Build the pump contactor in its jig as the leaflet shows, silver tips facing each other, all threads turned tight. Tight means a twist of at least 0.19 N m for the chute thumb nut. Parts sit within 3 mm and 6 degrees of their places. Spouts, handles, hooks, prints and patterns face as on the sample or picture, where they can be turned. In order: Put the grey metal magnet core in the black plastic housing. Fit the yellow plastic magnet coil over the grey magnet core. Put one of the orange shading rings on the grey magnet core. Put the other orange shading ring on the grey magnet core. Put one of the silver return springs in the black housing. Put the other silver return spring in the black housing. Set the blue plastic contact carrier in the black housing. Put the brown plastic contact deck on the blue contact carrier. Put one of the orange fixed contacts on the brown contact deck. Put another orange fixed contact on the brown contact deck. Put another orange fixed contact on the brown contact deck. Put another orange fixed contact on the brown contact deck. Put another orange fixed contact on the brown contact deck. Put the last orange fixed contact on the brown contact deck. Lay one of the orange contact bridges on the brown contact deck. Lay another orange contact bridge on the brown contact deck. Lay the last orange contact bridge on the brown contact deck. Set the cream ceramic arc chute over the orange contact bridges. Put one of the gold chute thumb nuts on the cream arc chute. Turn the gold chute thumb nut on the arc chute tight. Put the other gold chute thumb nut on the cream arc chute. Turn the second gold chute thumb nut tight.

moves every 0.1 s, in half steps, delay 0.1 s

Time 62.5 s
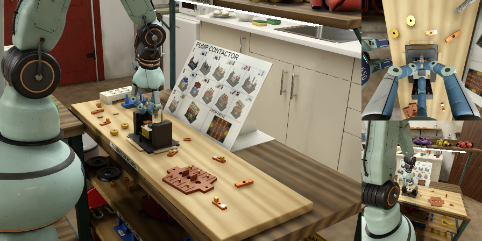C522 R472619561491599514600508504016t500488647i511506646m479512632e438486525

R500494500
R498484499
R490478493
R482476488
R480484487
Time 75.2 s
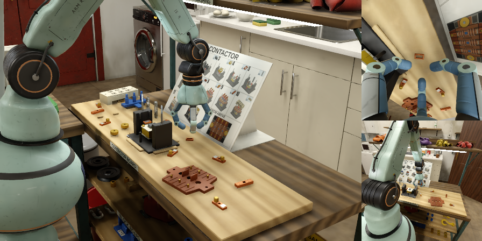C522 R507633555500600496589498454039t500470634i523513633m477514632e461501533

Ri501500500m499500500
hold
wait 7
R497504501500504500500
R494510498501508498500
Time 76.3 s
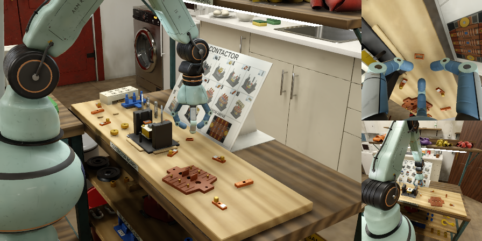C522 R507633555500600496589498454039t500473633i524514633m476514633e461501533

R492522497501510498500
R492532497502512501500
R494536498502508501500
R498532499
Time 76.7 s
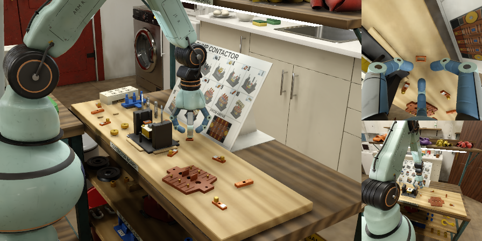C522 R506638555500600497585498447039t500473633i524514633m476514633e463503534

R500524500
R500516500
hold
hold
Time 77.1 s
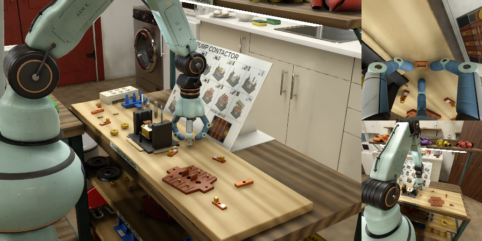C522 R506643554500600497585499447039t500473633i524514633m476514633e466506536

hold
Rt500505500i496498500m504498500
hold
Ri496498500m504498500
Rt500503500i496498500m504497500
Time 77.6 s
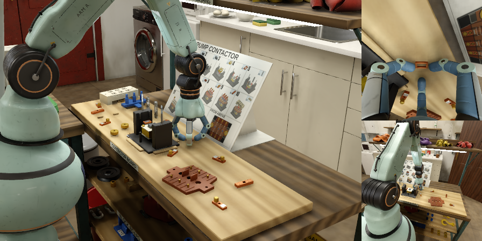C522 R506643554500600497585499447031t500477633i521512633m479512633e466506536

Ri496498500m504497500
Rt500503500i496498500m504497500
Rt500498500i501500500m505498500
Ri501500500m505498500
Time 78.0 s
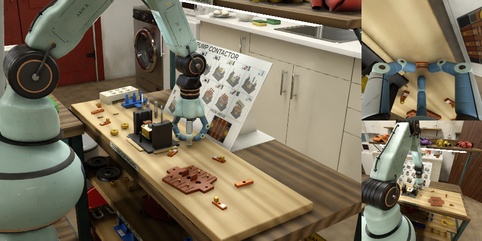C522 R506643554500600497585499447025t500479633i518511633m483509633e466506536

Rm505498500
Rm505497500
Rm505497500
Rm505497500
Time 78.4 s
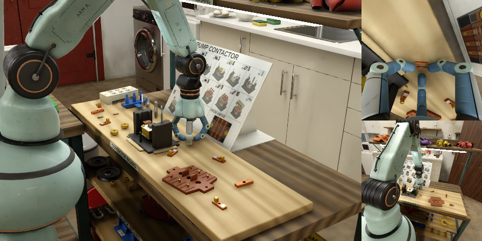C522 R506643554500600497585499447022t500477633i519511633m489506633e466506536

Rm505497500
Rm505497500
Rt500503499i498498499m502499498
Rt500506498i494496497m503498496
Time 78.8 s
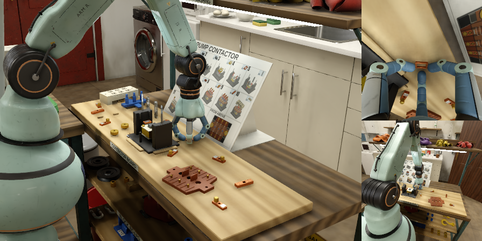C522 R506643554500600497585499447018t500477633i519511633m495503633e466506536

Rm503498496
hold
hold
R500496500i496494497
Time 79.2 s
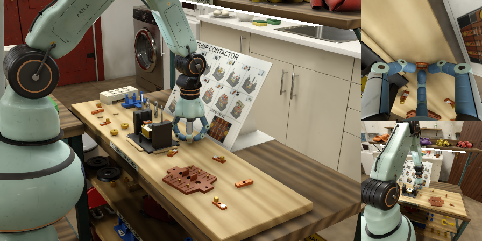C522 R506643554500600497585499447013t500479633i517512633m498501629e466506536

R500490500
R500480500
R500464500
R500440500
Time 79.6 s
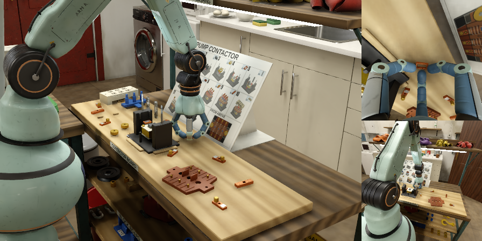C522 R506640554500600497585499447013t500479633i516512632m498501629e465505535

R500420500500498500500
R497406501500490500500
R493404500499476502500
R487424501501448503500i497494498
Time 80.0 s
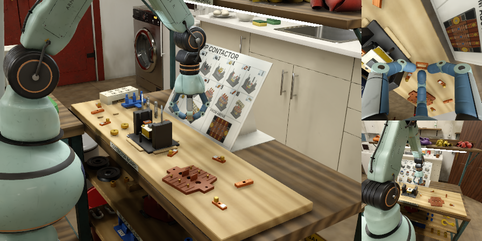C522 R505622554500600497588498452013t500479633i516512632m498501629e455496530

R484452502501426503500
R483476501501416503500
R483488501501412503500
R481492500501412503500
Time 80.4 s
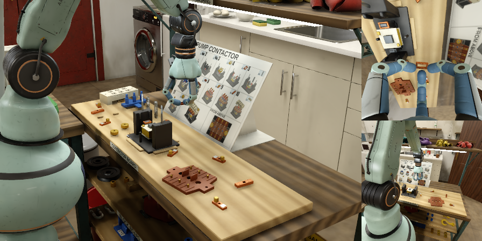C522 R502612555500600498600500505013t500479633i517512633m498501629e447490526

R481494500501412503500
R481492500501412503500
R481492500502414501500
R480494501503412502500
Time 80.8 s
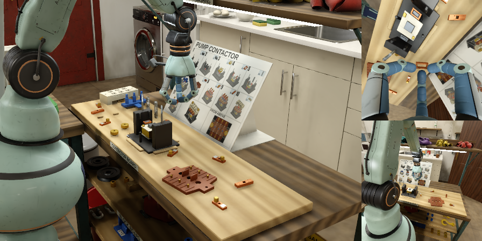C522 R498611554499600499576501566013t500479633i517512633m498501629e444488525

R482492502503412502500
R481492500502414501500i497493497m500500501
R481494500502414501500
R480492501502412501500
